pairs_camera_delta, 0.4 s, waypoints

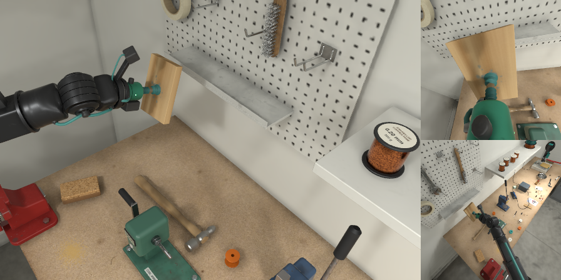R -123 -116 840, 66 -15 73, 70 46 -54, 0. Camera 888, 3 -73 -68

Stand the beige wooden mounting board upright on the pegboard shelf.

position x=+113 y=-86 z=+16 rotation rx=+15.5 ry=+11.8 rz=-7.3
